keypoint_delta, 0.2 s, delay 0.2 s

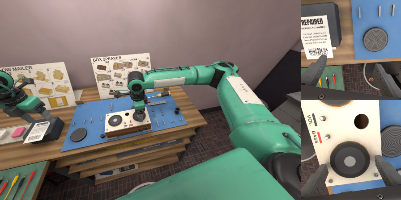R -61 460 369, -1 100 1, -26 -1 97, 84. L -477 384 269, 0 100 -1, 100 0 -2, 84. Base. Camera 566, 0 70 72, 100 0 0

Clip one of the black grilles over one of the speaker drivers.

R485486554570500528431501469 L500500500 B500500500
